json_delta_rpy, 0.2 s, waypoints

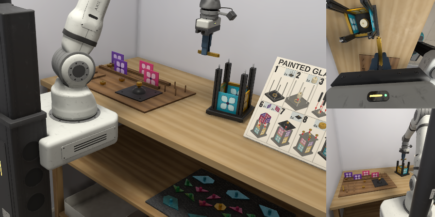R 523 -170 248, 0 1 -100, -98 -19 0, 10. Base. Camera -669 -1005 626, 70 60 -39, 67 -74 6

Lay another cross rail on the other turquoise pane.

{"arm": {"position": {"x": 25.3, "y": -65.0, "z": -4.2}, "rotation": {"roll": -0.4, "pitch": -0.1, "yaw": -1.2}, "grip": 0.00}, "base": {"forward": 0.1, "left": 0.0, "turn_left": 0.0}}
